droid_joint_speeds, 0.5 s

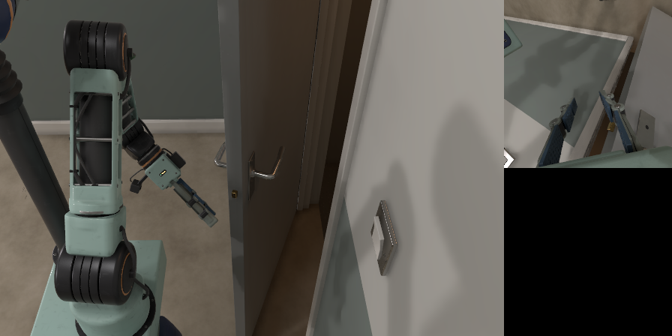R joints -84 34 12 124 -49 68 111, 186 284 996, 66 -38 -65, -14 78 -60, 54. Torso joints 435. Camera 281 -420 1896, 1 69 -72, 100 -2 0

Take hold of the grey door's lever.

[-0.10, 0.29, 0.13, -0.77, -0.03, 0.54, -0.91, 0.61, 0.000]
